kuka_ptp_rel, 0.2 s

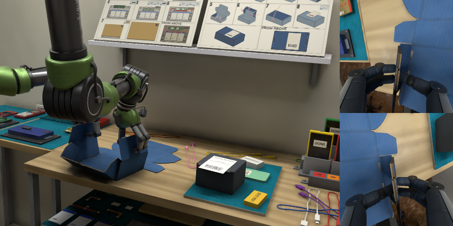R joints -18 3 91 19 -85 110, 478 -103 901, 4 -33 -94, -5 -94 33, 0, tips 0 -7 128, 12 8 130, -12 8 130. L joints -13 3 92 20 -88 101, 488 135 901, 6 32 -94, -2 -95 -33, 0, tips 0 7 128, 12 -8 130, -12 -8 130. Torso joints 774. Base. Camera -387 -789 1308, 81 53 -24, 56 -83 5

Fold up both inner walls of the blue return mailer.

R: PTP_REL {A1 6.54, A2 -1.57, A3 -0.01, A4 8.13, A5 0.08, A6 -7.43}
R: SET_thumb({thumb_x 0.0, thumb_y -5.1, thumb_z 2.5})
R: SET_index({index_x 0.0, index_y 5.7, index_z 1.8})
R: SET_middle({middle_x 0.0, middle_y 6.2, middle_z 1.8})
L: PTP_REL {A1 6.44, A2 -0.41, A3 -1.28, A4 7.57, A5 -1.01, A6 -6.81}
L: SET_thumb({thumb_x 0.0, thumb_y 5.5, thumb_z 2.3})
L: SET_index({index_x 0.0, index_y -5.7, index_z 1.7})
L: SET_middle({middle_x 0.0, middle_y -5.7, middle_z 1.7})
